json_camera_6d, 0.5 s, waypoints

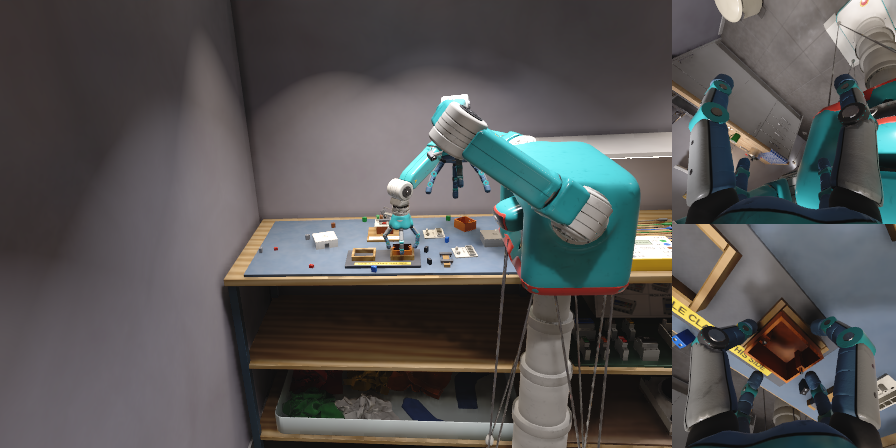R 238 79 1919, 7 93 37, 99 -3 -13, 78, tips 0 -46 123, 45 0 123, 0 46 123, -46 0 123. L 310 -88 1349, 0 99 -13, 14 13 98, 126, tips 0 73 123, 73 0 123, 0 -73 123, -73 0 123. Base. Camera 864, -7 -93 -37
{"right": {"position": [0.238, 0.079, 1.919], "rotation": [0.105, -0.375, 0.921, 0.992, -0.029, -0.125], "gripper": 0.078, "thumb": [0.000, -0.046, 0.123], "index": [0.045, 0.000, 0.123], "middle": [0.000, 0.046, 0.123], "ring": [-0.046, 0.000, 0.123]}, "left": {"position": [0.310, -0.088, 1.349], "rotation": [-0.990, 0.017, 0.139, 0.140, 0.133, 0.981], "gripper": 0.126, "thumb": [0.000, 0.073, 0.123], "index": [0.073, 0.000, 0.123], "middle": [0.000, -0.073, 0.123], "ring": [-0.073, 0.000, 0.123]}, "base": [0.000, 0.000, 0.000]}

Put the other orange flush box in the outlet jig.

{"right": {"position": [0.307, 0.014, 1.962], "rotation": [0.331, -0.372, 0.867, 0.941, 0.059, -0.334], "gripper": 0.078, "thumb": [0.000, -0.045, 0.124], "index": [0.046, 0.000, 0.123], "middle": [0.000, 0.046, 0.123], "ring": [-0.046, 0.000, 0.123]}, "left": {"position": [0.310, -0.088, 1.348], "rotation": [-0.990, 0.018, 0.139, 0.140, 0.133, 0.981], "gripper": 0.126, "thumb": [0.000, 0.073, 0.123], "index": [0.073, 0.000, 0.123], "middle": [0.000, -0.073, 0.123], "ring": [-0.073, 0.000, 0.123]}, "base": [0.000, 0.000, 0.000]}
